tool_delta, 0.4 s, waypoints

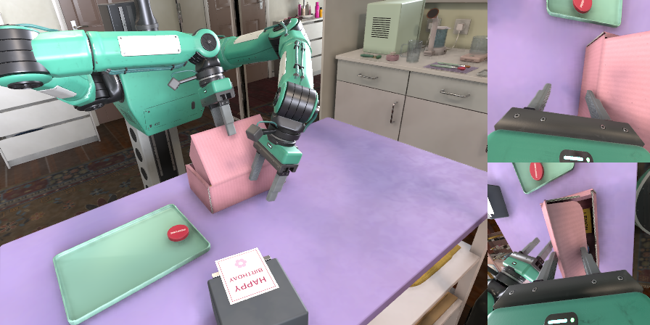R -71 323 733, 20 93 -32, -47 38 80, 47. L 9 417 618, -37 93 -2, -46 -16 87, 70. Base. Camera 1276, -4 49 87, 100 8 0

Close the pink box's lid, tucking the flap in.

R500510519500500500499 L500500500500500500501 B500500500
